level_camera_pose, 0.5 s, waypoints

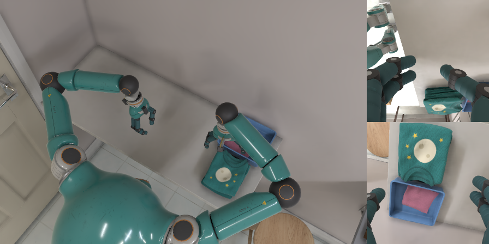R 162 1245 634, 8 100 0, -96 8 28, 118, tips 0 -68 145, 12 67 146, -12 67 146. L -140 1310 761, 21 96 -17, 63 0 77, 32, tips 0 25 145, 12 -24 147, -12 -24 147. Base. Camera 2280, 0 86 51, 100 -1 0
R541811409508600500404508528118t500500500i500500500m500500500 L465828440521596483563500577032t500500500i500500500m500500500 B500500500

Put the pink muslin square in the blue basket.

R537809398504600499406504535119m500500501
